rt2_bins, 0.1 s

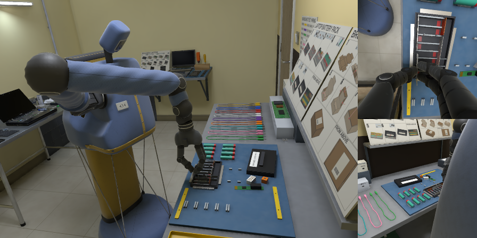R 670 -141 872, 8 2 -100, 91 40 8, 0, tips 0 -10 176, 15 9 178, -15 10 178. Base. Camera 1243 -867 1454, -61 71 -36, 78 62 -10

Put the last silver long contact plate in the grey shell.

0 128 128 124 128 128 128 255 128 128 128 128 128 128 128 128 128 128 128 128
